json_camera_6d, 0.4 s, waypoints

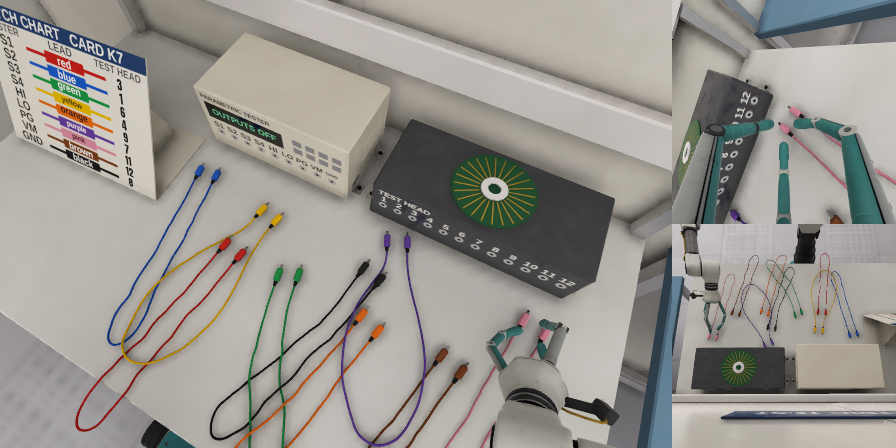R 343 192 649, 47 -20 86, -43 80 42, 35, tips 0 -24 200, 21 12 200, -21 12 200. Base. Camera 724, 0 -45 -89
{"arm": {"position": [0.343, 0.192, 0.649], "rotation": [0.768, 0.571, -0.292, -0.432, 0.797, 0.422], "gripper": 0.035, "thumb": [0.000, -0.024, 0.200], "index": [0.021, 0.012, 0.200], "middle": [-0.021, 0.012, 0.200]}, "base": [0.000, 0.000, 0.000]}

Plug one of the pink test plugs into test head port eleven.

{"arm": {"position": [0.347, 0.180, 0.673], "rotation": [0.810, 0.523, -0.264, -0.398, 0.822, 0.407], "gripper": 0.027, "thumb": [0.000, -0.019, 0.198], "index": [0.015, 0.009, 0.198], "middle": [-0.015, 0.008, 0.198]}, "base": [0.000, 0.000, 0.000]}
